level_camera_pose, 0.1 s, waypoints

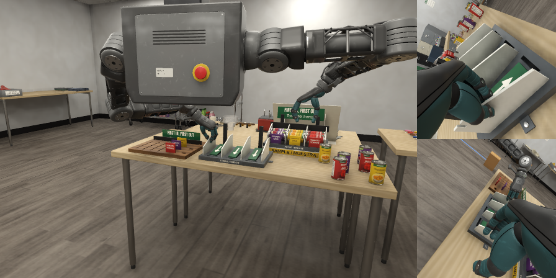R 407 195 1146, 0 100 0, -94 0 35, 49, tips 15 15 124, 21 79 126, 4 79 125, -13 79 122. L 11 352 1422, 18 93 32, -92 4 40, 0, tips 15 -40 124, 24 -53 125, 6 -53 125, -10 -43 56. Base. Camera 431, 0 24 97, 100 0 0
R602549537500600500406500535049t500500500i500500500m500500500r500500500 L503588606518593532408504540000t500500500i500500500m500500500r500500500 B500500500

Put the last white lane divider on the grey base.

R602549536500600500406500535049 L503588606518593533409504540000t504469482i496515492m498518489
